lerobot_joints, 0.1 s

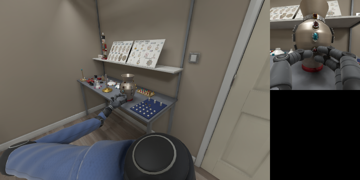R joints 74 -5 109 103 -28 14 19, 478 -960 833, -28 -92 28, -96 28 -2, 7, tips 0 -18 159, 15 16 161, -15 9 160. Torso joints 432. Base. Head -72 22. Camera 84 -93 1284, 28 -88 -38, -95 -31 0
{"j1.pos": 74.1, "j2.pos": -5.1, "j3.pos": 108.5, "j4.pos": 102.5, "j5.pos": -28.5, "j6.pos": 14.2, "j7.pos": 18.6, "grip.pos": 5, "thumb_x.pos": 0.0, "thumb_y.pos": -17.6, "thumb_z.pos": 158.8, "index_x.pos": 15.2, "index_y.pos": 15.7, "index_z.pos": 160.6, "middle_x.pos": -15.2, "middle_y.pos": 8.6, "middle_z.pos": 159.5, "t1.pos": 431.5, "forward.pos": 0.0, "left.pos": 0.0, "turn_left.pos": 0.0, "pan.pos": -72.2, "tilt.pos": 22.3}

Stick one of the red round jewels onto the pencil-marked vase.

{"j1.pos": 74.1, "j2.pos": -4.9, "j3.pos": 108.6, "j4.pos": 102.3, "j5.pos": -28.6, "j6.pos": 14.4, "j7.pos": 19.1, "grip.pos": 3, "thumb_x.pos": 0.0, "thumb_y.pos": -16.6, "thumb_z.pos": 158.8, "index_x.pos": 15.2, "index_y.pos": 14.7, "index_z.pos": 160.6, "middle_x.pos": -15.2, "middle_y.pos": 9.0, "middle_z.pos": 159.5, "t1.pos": 431.6, "forward.pos": 0.0, "left.pos": 0.0, "turn_left.pos": 0.0, "pan.pos": -72.1, "tilt.pos": 22.4}
